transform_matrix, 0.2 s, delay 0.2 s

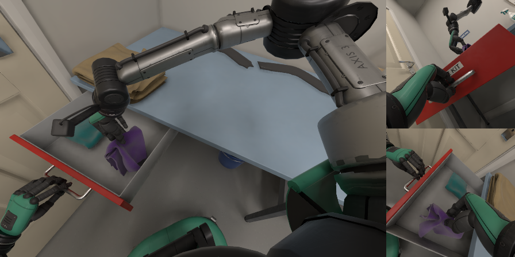R 459 39 818, -18 -15 -97, 75 62 -23, 3, tips 14 32 125, 22 50 126, 4 50 127, -12 47 122, -28 49 109. L 431 231 700, 58 -66 -47, -28 38 -88, 0, tips 15 -41 123, 24 -52 124, 4 -52 123, -13 -54 121, -28 -55 109. Base. Head -25 42. Camera 167 -35 1207, 51 -31 -80, -41 -91 9
right matrix: -0.636 0.750 -0.179 0.459 0.771 0.618 -0.151 0.039 -0.003 -0.234 -0.972 0.818; gripper: 0.003; thumb: 0.014 0.032 0.125; index: 0.022 0.050 0.126; middle: 0.004 0.050 0.127; ring: -0.012 0.047 0.122; little: -0.028 0.049 0.109
left matrix: -0.760 -0.284 0.585 0.431 -0.649 0.375 -0.662 0.231 -0.032 -0.883 -0.469 0.700; gripper: 0.000; thumb: 0.015 -0.041 0.123; index: 0.024 -0.052 0.124; middle: 0.004 -0.052 0.123; ring: -0.013 -0.054 0.121; little: -0.028 -0.055 0.109
base: 0.000 0.000 0.000
head: -0.436 0.733

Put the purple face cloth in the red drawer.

right matrix: -0.636 0.739 -0.221 0.466 0.771 0.612 -0.176 0.044 0.005 -0.282 -0.959 0.795; gripper: 0.000; thumb: 0.022 0.078 0.100; index: 0.018 0.023 0.111; middle: 0.005 0.034 0.118; ring: -0.012 0.048 0.122
left matrix: -0.764 -0.291 0.576 0.430 -0.645 0.368 -0.670 0.232 -0.017 -0.883 -0.469 0.701; thumb: 0.017 -0.073 0.106; index: 0.020 -0.039 0.118; middle: 0.004 -0.047 0.120; ring: -0.013 -0.052 0.120; little: -0.029 -0.049 0.108
